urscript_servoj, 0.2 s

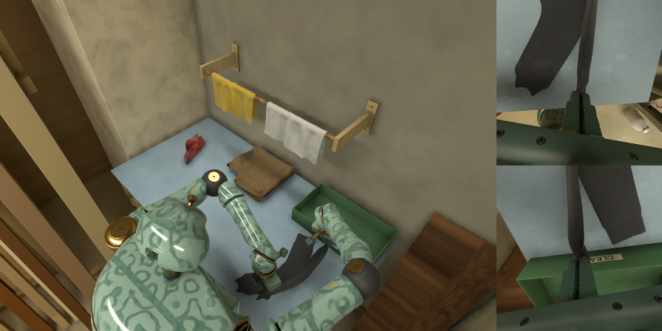R joints 111 24 -124 81 -104 73 -144, 585 -181 135, 19 -8 -98, 4 100 -7, 3. L joints 102 -6 -104 105 -113 83 -114, 295 -109 133, -2 -8 -100, -34 -94 9, 3. Torso joints 353. Base. Camera -57 -355 1158, 53 47 -70, 65 -76 -2
servoj([1.9344, 0.4175, -2.1703, 1.4135, -1.8102, 1.2694, -2.5142]) # right
rq_move(247) # right
servoj([1.7766, -0.1074, -1.8110, 1.8264, -1.9669, 1.4441, -1.9850]) # left
rq_move(248) # left
set_torso([0.353])
set_base([0.000, 0.000, 0.0000])

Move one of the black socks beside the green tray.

servoj([1.9029, 0.3448, -2.1807, 1.3583, -1.8194, 1.2841, -2.4980]) # right
rq_move(250) # right
servoj([1.7402, -0.0327, -1.8338, 1.8865, -1.9992, 1.3898, -1.9693]) # left
set_base([0.000, 0.000, 0.0001])
